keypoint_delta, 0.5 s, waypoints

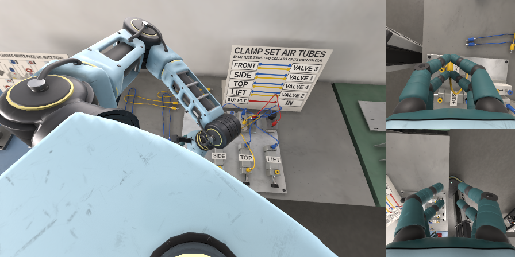R 669 361 -56, -14 99 0, -2 0 -100, 25, tips 19 -20 131, 19 21 131, -19 20 131, -19 -21 131. L -31 525 135, -45 89 1, 1 0 100, 0, tips 19 5 131, 19 -6 132, -19 -8 132, -19 6 131. Base. Head 35 67. Camera 715, 0 92 39, 100 0 0

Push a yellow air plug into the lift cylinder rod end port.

R500500500500500496500500505i500500500r500500500 L601482475576523502570523503t500494497i500510496m500510496r500492496 B500500499 E499499
